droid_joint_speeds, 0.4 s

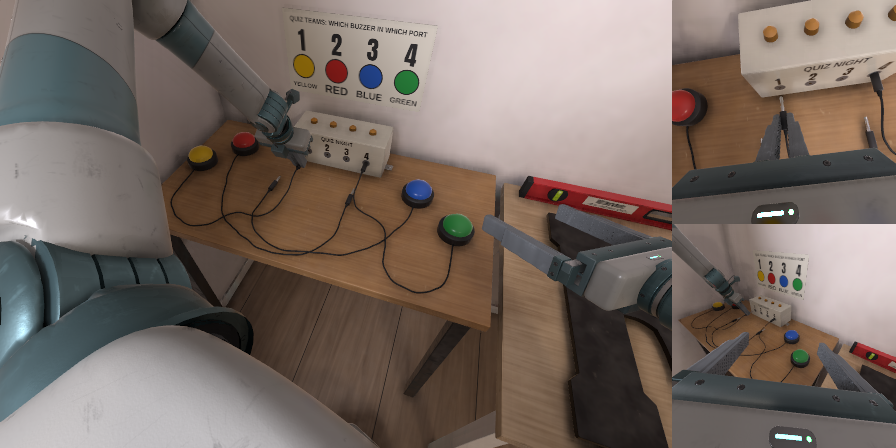R joints 32 13 -23 138 -132 86 12, 537 26 281, 49 78 -39, 81 -57 -12, 128. L joints -53 126 2 101 50 -21 -84, 604 595 56, 44 17 -88, 36 -93 0, 12. Torso joints 699. Base. Camera 114 51 640, 49 41 -77, 64 -77 0

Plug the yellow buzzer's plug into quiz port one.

[0.00, 0.00, 0.00, 0.00, 0.00, 0.00, 0.00, 0.00, -0.07, 0.09, -0.02, -0.12, 0.10, 0.11, -0.02, 1.00, 0.000, 0.000, 0.000, 0.000]
